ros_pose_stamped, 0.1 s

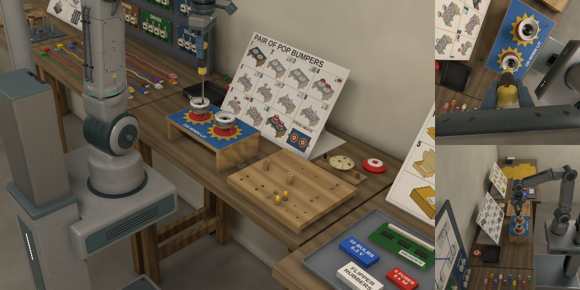R 422 70 269, 0 3 -100, -86 -50 -1, 31. Base. Camera -474 -1009 821, 56 63 -53, 75 -66 1
pose: {position: {x: 0.4218, y: 0.0698, z: 0.2695}, orientation: {x: -0.867, y: 0.499, z: 0.009, w: 0.012}}
gripper: {position: 0.0309}
base: {forward: 0.0000, left: 0.0000, turn_left: 0.000}

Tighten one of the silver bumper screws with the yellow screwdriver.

pose: {position: {x: 0.4217, y: 0.0700, z: 0.2693}, orientation: {x: -0.964, y: 0.266, z: 0.012, w: 0.009}}
gripper: {position: 0.0215}
